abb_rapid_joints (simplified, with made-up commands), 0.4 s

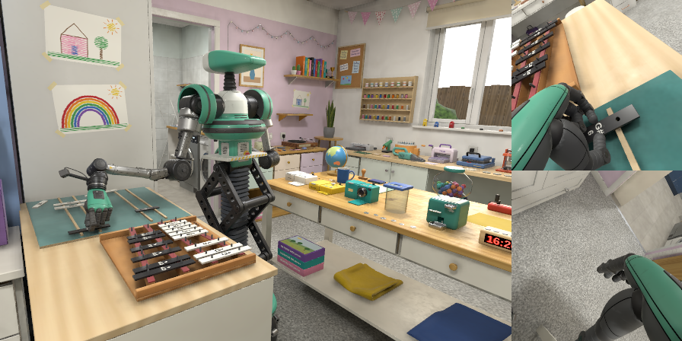R joints -15 8 0 138 0 -97 0, 316 -242 64, -24 -14 -96, 97 1 -24, 96, tips 15 -12 123, 21 106 124, 4 106 125, -13 107 122, -28 104 102. L joints -4 17 87 87 -27 -87 85, -73 734 14, 5 21 -98, 98 -19 1, 7, tips 18 -30 107, 18 -62 108, 7 -43 67, -10 -40 60, -21 -40 55. Torso joints 323. Base. Camera -1146 1140 442, 64 -74 -20, -75 -66 3
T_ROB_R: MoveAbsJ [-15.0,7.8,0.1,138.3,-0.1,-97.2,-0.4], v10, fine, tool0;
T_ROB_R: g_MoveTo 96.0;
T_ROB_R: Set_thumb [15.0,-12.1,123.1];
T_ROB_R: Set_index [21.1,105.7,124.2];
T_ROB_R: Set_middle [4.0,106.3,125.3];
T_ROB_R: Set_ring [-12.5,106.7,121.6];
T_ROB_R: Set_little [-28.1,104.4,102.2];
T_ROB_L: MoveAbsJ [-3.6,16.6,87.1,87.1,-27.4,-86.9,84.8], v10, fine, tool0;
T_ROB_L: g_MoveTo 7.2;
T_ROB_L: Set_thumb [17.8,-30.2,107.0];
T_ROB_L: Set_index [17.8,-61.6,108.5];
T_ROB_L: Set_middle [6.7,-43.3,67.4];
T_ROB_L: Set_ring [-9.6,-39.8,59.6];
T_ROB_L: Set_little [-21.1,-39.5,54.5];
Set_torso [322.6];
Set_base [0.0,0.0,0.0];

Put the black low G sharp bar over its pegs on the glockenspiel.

T_ROB_R: MoveAbsJ [-15.0,7.8,0.2,138.3,-0.1,-97.2,-0.5], v10, fine, tool0;
T_ROB_R: Set_thumb [14.9,-12.0,123.1];
T_ROB_L: MoveAbsJ [-4.6,17.0,87.0,89.1,-26.4,-89.1,84.1], v40, fine, tool0;
T_ROB_L: g_MoveTo 0.0;
T_ROB_L: Set_thumb [18.8,-39.2,101.9];
T_ROB_L: Set_index [19.4,-50.7,103.0];
T_ROB_L: Set_middle [6.7,-43.3,64.4];
T_ROB_L: Set_ring [-9.6,-40.8,57.6];
T_ROB_L: Set_little [-21.1,-40.5,52.5];
